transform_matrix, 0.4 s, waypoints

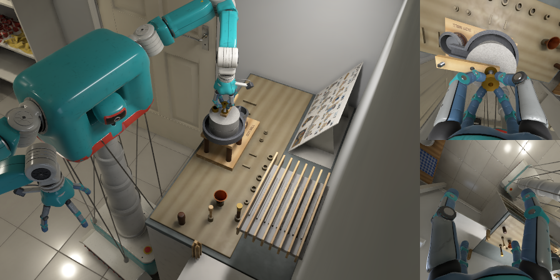R 327 -360 372, 0 0 -100, 0 100 0, 126, tips 0 -73 123, 72 0 123, 0 72 123, -72 0 123. L 375 315 291, -1 0 -100, 94 -34 -1, 24, tips 0 20 123, 19 0 122, 0 -17 122, -18 0 122. Base. Camera 952 -543 1279, -39 52 -76, 79 61 1
right matrix: -1.000 -0.001 -0.004 0.327 -0.001 1.000 0.002 -0.360 0.004 0.002 -1.000 0.372; gripper: 0.126; thumb: 0.000 -0.073 0.123; index: 0.072 0.000 0.123; middle: 0.000 0.072 0.123; ring: -0.072 0.000 0.123
left matrix: 0.340 0.940 -0.006 0.375 0.940 -0.340 0.000 0.315 -0.002 -0.006 -1.000 0.291; gripper: 0.024; thumb: 0.000 0.020 0.123; index: 0.019 0.000 0.122; middle: 0.000 -0.017 0.122; ring: -0.018 0.000 0.122
base: 0.000 0.000 0.000

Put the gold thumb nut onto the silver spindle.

right matrix: -1.000 0.000 -0.001 0.328 0.000 1.000 0.000 -0.360 0.001 0.000 -1.000 0.372
left matrix: 0.341 0.940 0.012 0.376 0.940 -0.341 0.009 0.316 0.012 0.008 -1.000 0.286; gripper: 0.009; thumb: 0.000 0.002 0.113; index: -0.003 0.004 0.110; middle: 0.000 0.002 0.112; ring: 0.003 0.004 0.110
